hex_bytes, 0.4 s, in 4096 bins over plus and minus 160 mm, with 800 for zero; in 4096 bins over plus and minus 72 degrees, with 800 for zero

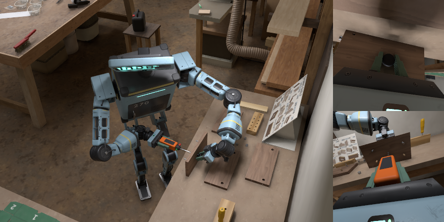R -57 1469 1301, 86 -1 -51, -51 2 -86, 42. L 116 1467 1198, -61 71 35, -50 0 -87, 30. Base. Camera 2312, -3 68 73, 100 5 0

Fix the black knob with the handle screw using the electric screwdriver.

8038007D6800800800B5D81B8097E4800800800FEF800800800
